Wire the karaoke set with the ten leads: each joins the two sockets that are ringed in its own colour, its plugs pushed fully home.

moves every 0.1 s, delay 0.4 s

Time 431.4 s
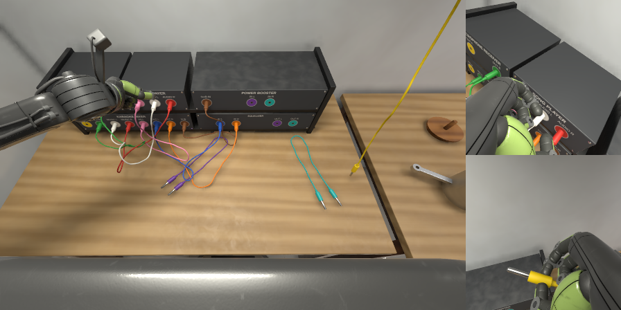C559 R568515343442575533550500587001t518534606i519556607m506545563r490544555l478542551e628521257 L442594358551566554581483444014t517473606i517432607m506456574r490460566l479461559e377562273 E500558

hold
hold
hold
Le500506499
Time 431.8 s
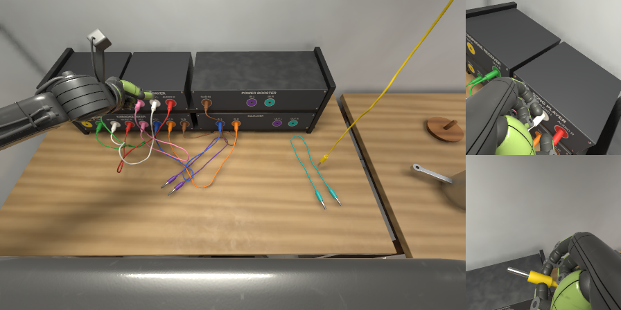C559 R568515343442575533550500587001t518534606i519556607m506545563r490544555l478542551e628521257 L442594358551566554581483444014t517473606i517432607m506456574r490460566l479461559e377562273 E500558

Le502516498
Le503522497
Le505524497
Le506526497
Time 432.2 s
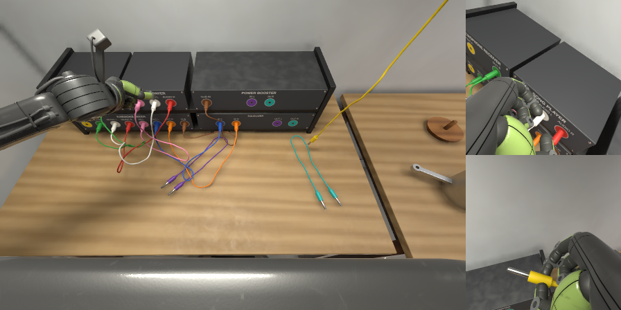C559 R568515343442575533550500587001t518534606i519556607m506545563r490544555l478542551e628521257 L442594358551566554581483444014t517473606i517432607m506456574r490460566l479461559e377562273 E500558

Le508527498
Le510528498
R500498498 Le513529498
L500499499e515531498
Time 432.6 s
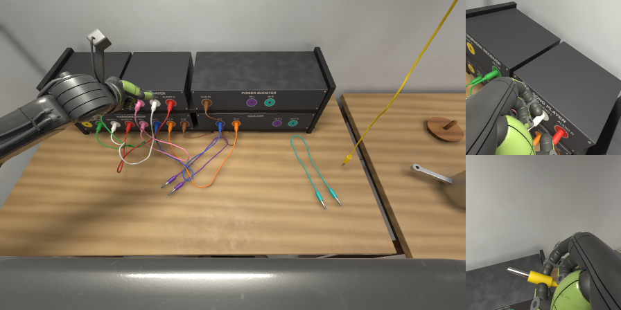C559 R568515343442575533550500587001t518534606i519556607m506545563r490544555l478542551e628521257 L442594358552566554581482444014t517473606i517432607m506456574r490460566l479461559e378571272 E500558

L500499499501500500500e518532498
Le521533498
Le525532499
Le528532499
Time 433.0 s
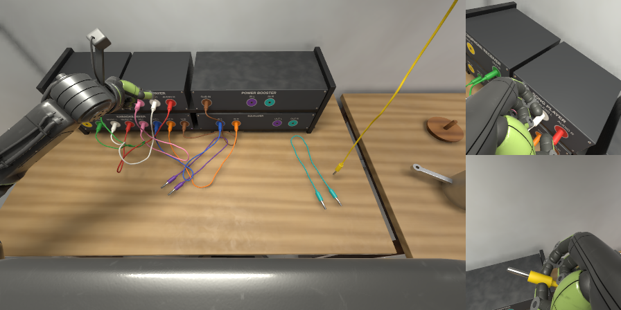C559 R569515343442575533550500587001t518534606i519556607m506545563r490544555l478542551e628521257 L442594358552566554581482444014t517473606i517432607m506456574r490460566l479461559e383583271 E500558

Le531531500
Le526523501
hold
L499499499
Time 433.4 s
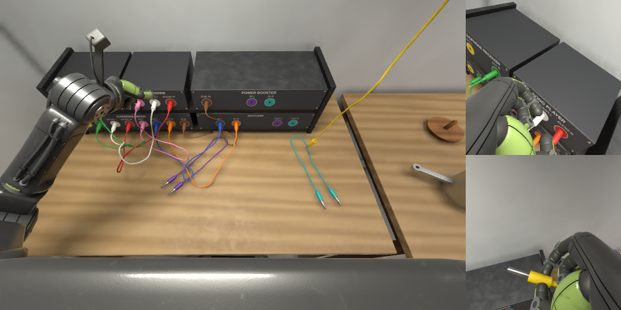C559 R569515343442575533550500587001t518534606i519556607m506545563r490544555l478542551e628521257 L442594358552566554581482444014t517473606i517432607m506456574r490460566l479461559e391597270 E500558

hold
hold
hold
Rt503515492i502486491
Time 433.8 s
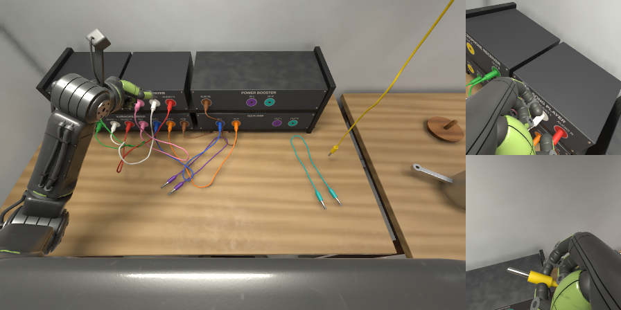C559 R569515343442575533550500587001t518534606i519556607m506545563r490544555l478542551e628521257 L442594358552566555581482444014t517473606i517432607m506456574r490460566l479461559e401606270 E500558

B499503500
B496512500
L498499499 B492525500
B489537500
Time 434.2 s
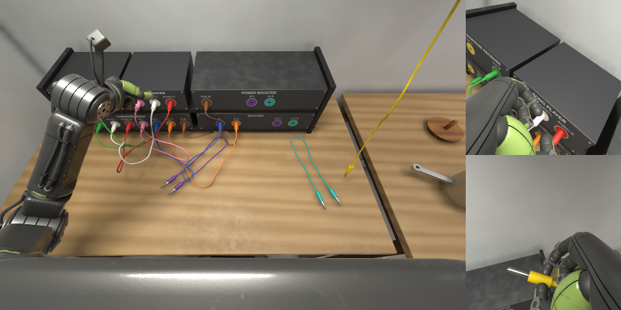C559 R569515343442575533550500587001t518534606i519556607m506545563r490544555l478542551e628521257 L442594358552566555581483444014t517473606i517432607m506456574r490460566l479461559e401606270 E500558

B486546500
B484553500
B482558500
B482559500
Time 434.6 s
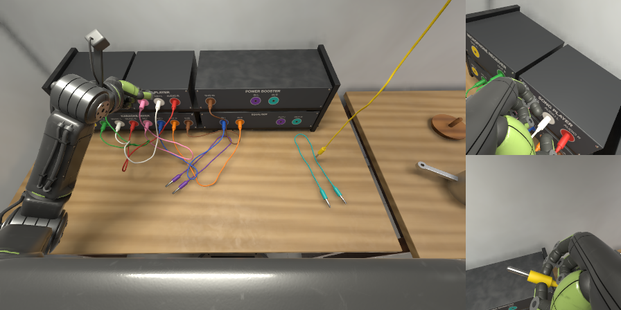C559 R568515343442574533550501587001t519534606i520556607m506545563r490544555l478542551e627521257 L441594357551566555581483444014t517473606i517432607m506456574r490460566l479461559e400606269 E500558

B482557500
B483554500
B485548500
B488539500
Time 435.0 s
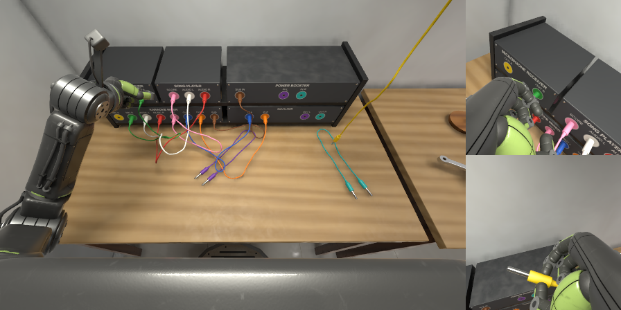C559 R568515343443575533550500587001t519534606i520556607m506545563r490544555l478542551e631521258 L442594358552566555581483444014t517473606i517432607m506456574r490460566l479461559e404606270 E500558

B491529500
B494517500
R506501500500500501500
hold
